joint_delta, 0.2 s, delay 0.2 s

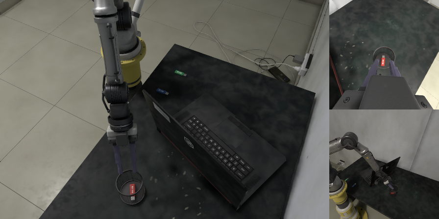R joints 56 5 54 93 0 -5 0, 272 -398 132, 31 -45 -84, -82 -57 0, 31. Camera 532 -625 886, -29 51 -81, 88 48 -1

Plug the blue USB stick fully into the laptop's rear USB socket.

R519364518645507497498509
